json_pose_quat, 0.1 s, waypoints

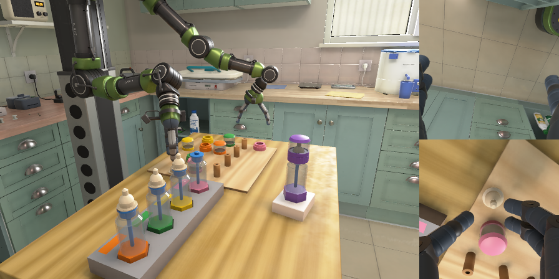R 417 -344 937, 0 0 -100, -42 91 0, 34, tips 0 -26 146, 12 25 147, -12 25 147. L 601 221 896, 0 0 -100, -100 0 0, 126, tips 0 75 145, 12 -74 147, -12 -74 147. Base. Camera 748 -1087 1262, -26 91 -33, 96 26 -2
{"right": {"position": [0.417, -0.344, 0.937], "rotation": [0.001, 0.216, -0.976, 0.002], "gripper": 0.034, "thumb": [0.000, -0.026, 0.146], "index": [0.012, 0.025, 0.147], "middle": [-0.012, 0.025, 0.147]}, "left": {"position": [0.601, 0.221, 0.896], "rotation": [0.001, 0.707, -0.707, -0.001], "gripper": 0.126, "thumb": [0.000, 0.075, 0.145], "index": [0.012, -0.074, 0.147], "middle": [-0.012, -0.074, 0.147]}, "base": [0.000, 0.000, 0.000]}

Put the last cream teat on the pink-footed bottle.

{"right": {"position": [0.414, -0.339, 0.931], "rotation": [0.002, 0.224, -0.975, 0.000], "thumb": [0.000, -0.026, 0.145], "index": [0.012, 0.024, 0.147], "middle": [-0.012, 0.024, 0.147]}, "left": {"position": [0.601, 0.221, 0.895]}}
